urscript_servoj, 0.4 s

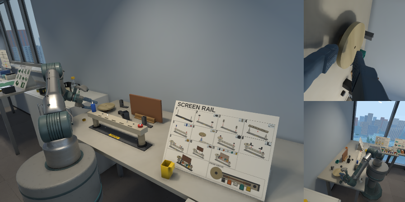R joints -75 56 76 -66 80 -138, 413 553 74, 83 -37 -42, 38 -17 91, 33. Torso joints 63. Base. Camera -81 -910 588, 55 77 -34, 80 -60 -7
servoj([-1.3040, 0.9838, 1.3213, -1.1555, 1.3891, -2.4107])
rq_move(163)
set_torso([0.063])
set_base([0.000, 0.000, 0.0000])

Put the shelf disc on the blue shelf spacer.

servoj([-1.2677, 1.0111, 1.3341, -1.1854, 1.3490, -2.3840])
set_base([0.000, 0.000, -0.0003])
